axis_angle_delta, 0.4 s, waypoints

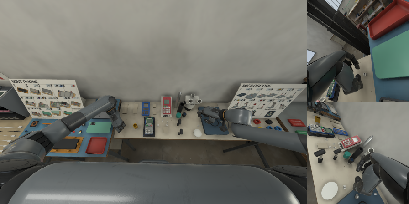R 415 -324 134, -1 1 -100, 82 57 0, 5, tips 17 31 108, 25 61 109, 6 43 75, -13 40 66. L 393 241 36, 7 -20 -98, 89 45 -3, 6, tips 17 -30 107, 25 -62 109, 6 -44 75, -13 -40 67. Base. Camera 121 1 757, 56 1 -83, 2 -100 0

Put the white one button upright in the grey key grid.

right position: 0.0 -0.2 0.0; rotation: -0.72 -0.20 -0.67 0.1; thumb: 0.0 0.0 0.0; index: 0.0 0.0 0.0; middle: 0.0 0.0 0.0; ring: 0.0 0.0 0.0
left position: -0.1 -0.3 -1.5; rotation: -0.10 0.07 -0.99 2.0; gripper: 0.7; thumb: 0.0 0.0 0.0; index: 0.0 0.0 0.0; middle: 0.0 0.0 0.0; ring: 0.0 0.0 0.0
base: 0.0 0.0 0.0
